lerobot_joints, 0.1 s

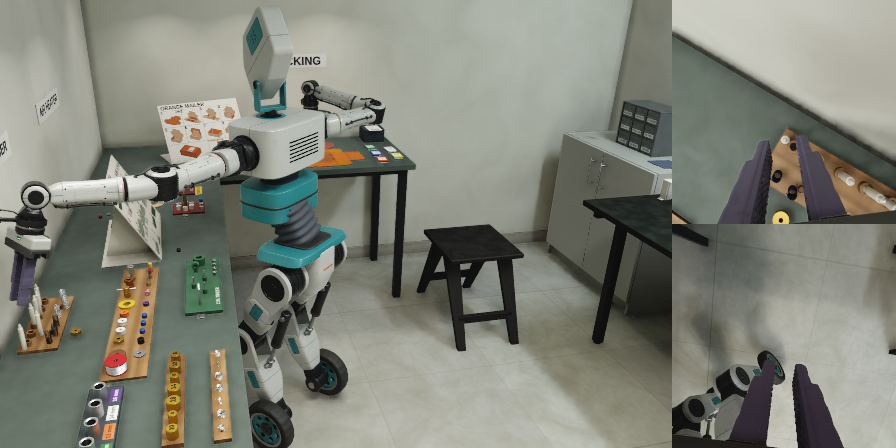R joints 87 109 -71 117 -78 106 -125, 243 -497 182, -6 6 -100, -70 -71 0, 19. L joints 78 100 -72 40 -101 77 -156, 160 904 152, 4 33 -94, 99 -11 0, 26. Torso joints 332. Base. Camera -1164 1577 899, 48 -78 -39, -85 -53 1
{"right_j1.pos": 86.8, "right_j2.pos": 109.1, "right_j3.pos": -71.3, "right_j4.pos": 117.1, "right_j5.pos": -77.6, "right_j6.pos": 106.2, "right_j7.pos": -124.9, "right_grip.pos": 15, "left_j1.pos": 77.7, "left_j2.pos": 100.1, "left_j3.pos": -72.3, "left_j4.pos": 40.1, "left_j5.pos": -100.6, "left_j6.pos": 77.3, "left_j7.pos": -155.8, "left_grip.pos": 20, "t1.pos": 331.8, "forward.pos": 0.0, "left.pos": 0.0, "turn_left.pos": 0.0}

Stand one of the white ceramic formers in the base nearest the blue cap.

{"right_j1.pos": 86.8, "right_j2.pos": 109.1, "right_j3.pos": -71.3, "right_j4.pos": 117.1, "right_j5.pos": -77.6, "right_j6.pos": 106.2, "right_j7.pos": -124.9, "right_grip.pos": 15, "left_j1.pos": 77.1, "left_j2.pos": 99.8, "left_j3.pos": -78.1, "left_j4.pos": 39.6, "left_j5.pos": -96.4, "left_j6.pos": 72.8, "left_j7.pos": -155.4, "left_grip.pos": 20, "t1.pos": 331.8, "forward.pos": 0.0, "left.pos": 0.0, "turn_left.pos": 0.0}
